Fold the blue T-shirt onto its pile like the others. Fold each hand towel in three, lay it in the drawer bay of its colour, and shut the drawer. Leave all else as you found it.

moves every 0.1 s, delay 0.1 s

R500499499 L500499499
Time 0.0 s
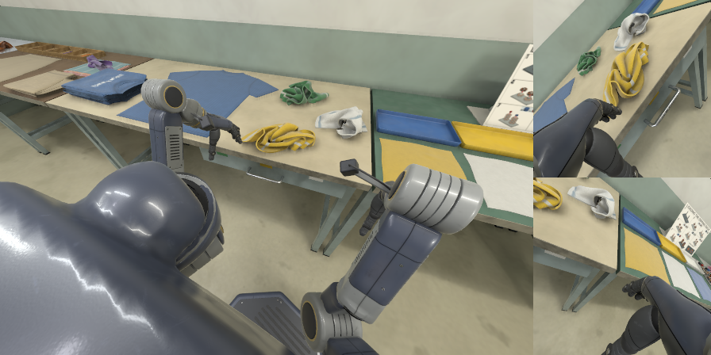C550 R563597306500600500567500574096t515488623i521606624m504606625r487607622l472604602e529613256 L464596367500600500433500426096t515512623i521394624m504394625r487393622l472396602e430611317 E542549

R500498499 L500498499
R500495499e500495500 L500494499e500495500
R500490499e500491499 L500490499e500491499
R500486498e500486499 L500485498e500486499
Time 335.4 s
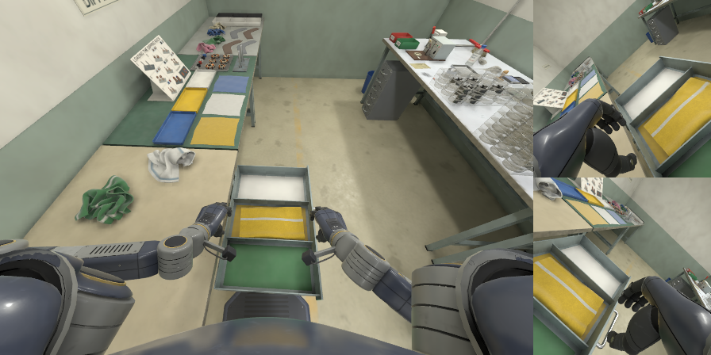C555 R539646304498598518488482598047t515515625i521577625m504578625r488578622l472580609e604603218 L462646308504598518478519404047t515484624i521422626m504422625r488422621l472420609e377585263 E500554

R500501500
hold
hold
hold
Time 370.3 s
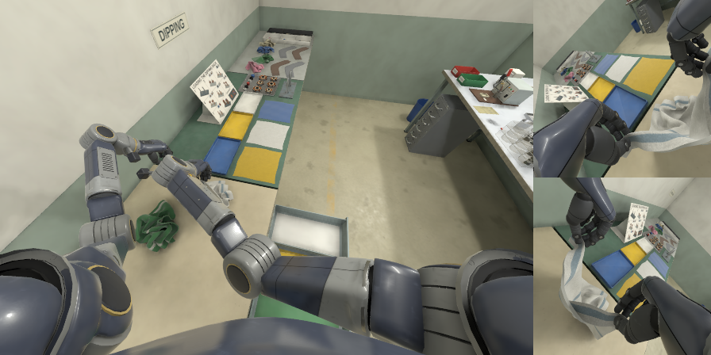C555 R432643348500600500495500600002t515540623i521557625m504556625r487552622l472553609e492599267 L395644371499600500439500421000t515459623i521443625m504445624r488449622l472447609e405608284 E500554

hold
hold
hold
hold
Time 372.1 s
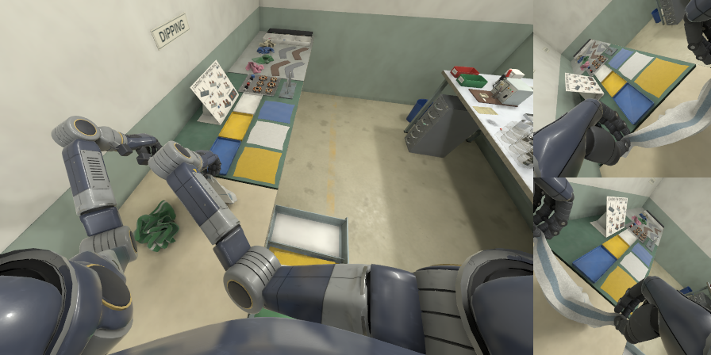C555 R446625344499600501512499599002t514540623i521557625m504556625r487552622l472553609e492602262 L397625361499600500457500409000t515459623i521444625m504445624r488449622l472447609e406613277 E500554

R536472492500501499500t503514495e501503493 L518473484499492499500
R536473491499497499500m500494498 L522474483499494500500
R536475491499496499500 L528475482500495500500
R536476491500496500500i499490497r500499500 L532476481500495500500
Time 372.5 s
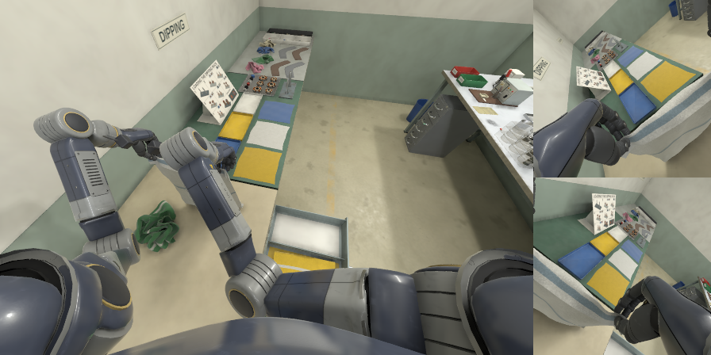C555 R461613341500600500514500599002t514540623i521557625m504556625r487552622l472553609e493605258 L404613354500600500469500405000t515459623i521444625m504445624r488449622l472447609e407615276 E500554

R537477491500496500500 L534478482499495500500
R537479491500496499500l500499500 L536479484499495500500
R537481492500496499500t503516494i500490496m501494497r500499500 L537480485500495500500e501495509
R537482493500496500500 L537480485500496500500e492490507
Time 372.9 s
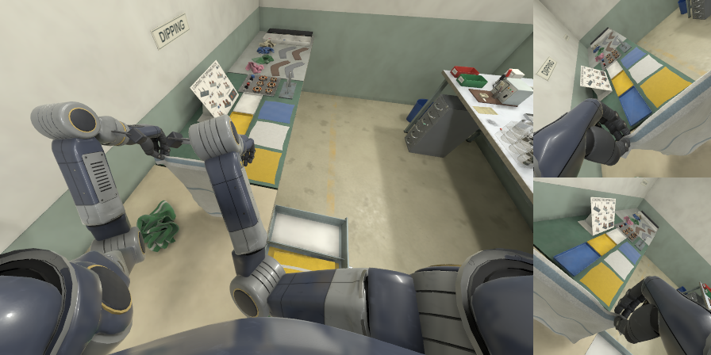C555 R477603337500600501508499600002t514539623i520557626m504556625r487551622l472553609e495607259 L418604347500600500477500403000t514459623i521444625m504445624r488449622l472447609e409615279 E500554

R539483492499496500500e498495506 L536482485500496500500e485485506
R540483491500497500500e491488500 L537484485500495500500e481480508
R540484492500497500500e484481496 L539485486499496499500e481475512
R541486492500497499500e481474496 L540485486499496499500e483470517
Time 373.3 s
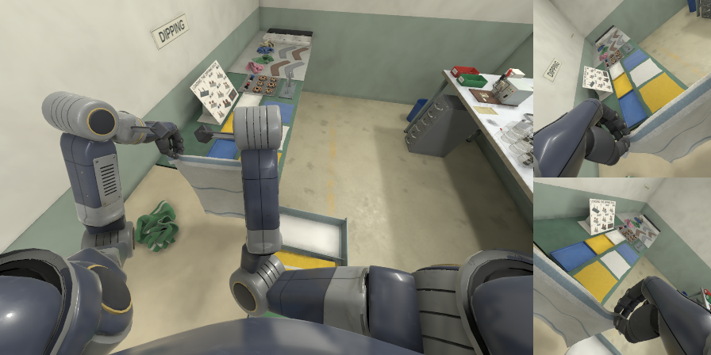C555 R494596334499600501502499600002t515540623i521557625m504556625r487551622l472552609e493605260 L434596340499600501484500401000t514459623i521444625m504445624r488449622l472447609e404609281 E500554

R543487493500497499500e480469499 L541487487500496499500e486467520
R544489494500497499500e482467504 L542489487500496500500e490463523
R544490495500498499500e486466511 L543490487500496500500e495459526
R543491495500498499500e490468517 L541491487500496499500e500457527
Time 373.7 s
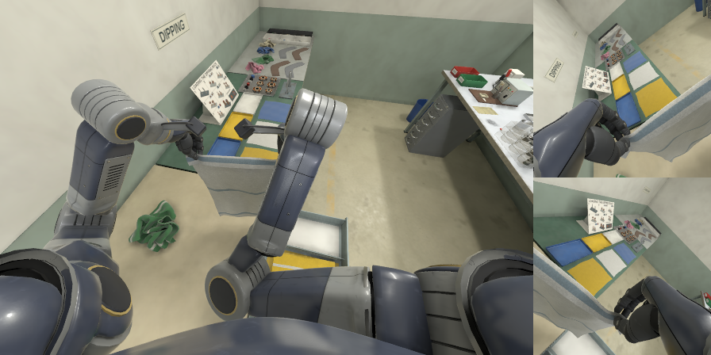C555 R512591332499600501497499600002t515540623i521557625m504556625r487551622l472552609e485592260 L452591335499600500490500400000t514459623i521444625m504445624r488449622l472447609e398594291 E500554

R534494496500498499500e493472517 L534493490e504463523
R524496497500498499500e495476512 L524494493500498499500e505472516
R512497498e498486506 L512496495e504485508
R503499498e501496502 L504498497
